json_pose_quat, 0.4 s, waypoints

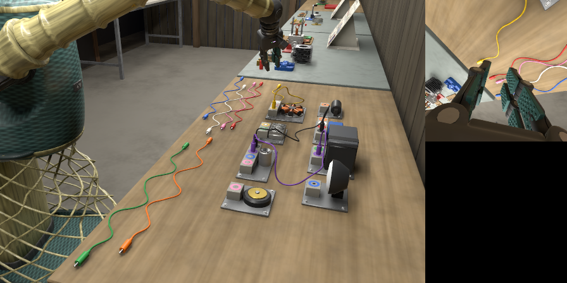R 842 296 144, 10 48 -87, -90 -33 -28, 30. Base. Camera 755 -1140 501, -8 89 -44, 100 10 0
{"arm": {"position": [0.842, 0.296, 0.144], "rotation": [0.235, -0.809, 0.531, 0.093], "gripper": 0.030}, "base": [0.000, 0.000, 0.000]}

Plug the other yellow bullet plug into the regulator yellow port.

{"arm": {"position": [0.879, 0.382, 0.111], "rotation": [0.327, -0.639, 0.648, 0.255]}}
